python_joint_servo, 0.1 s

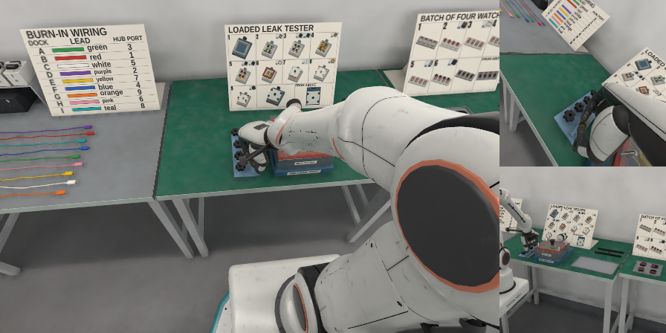R joints -3 -7 142 49 17 -72, 489 91 39, 1 1 -100, 93 38 1, 4, tips 24 48 155, 25 82 158, 9 63 90, -14 59 81, -31 59 73. Torso joints 416. Base. Head -6 54. Camera 14 149 673, 59 -6 -81, -10 -99 0
arm.servo_j([-0.059, -0.124, 2.484, 0.861, 0.291, -1.250])
arm.gripper.move(0.004)
arm.move_thumb(0.024, 0.048, 0.155)
arm.move_index(0.025, 0.082, 0.158)
arm.move_middle(0.009, 0.063, 0.090)
arm.move_ring(-0.014, 0.059, 0.081)
arm.move_little(-0.031, 0.059, 0.073)
torso.move(0.416)
base.move(0.000, 0.000, 0.000)
head.move(-0.104, 0.941)

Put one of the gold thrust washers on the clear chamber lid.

arm.servo_j([-0.027, -0.167, 2.411, 0.578, 0.408, -1.038])
arm.gripper.move(0.000)
arm.move_thumb(0.025, 0.057, 0.151)
arm.move_index(0.027, 0.074, 0.154)
arm.move_middle(0.009, 0.064, 0.089)
arm.move_ring(-0.015, 0.060, 0.079)
arm.move_little(-0.031, 0.060, 0.072)
head.move(-0.106, 0.941)
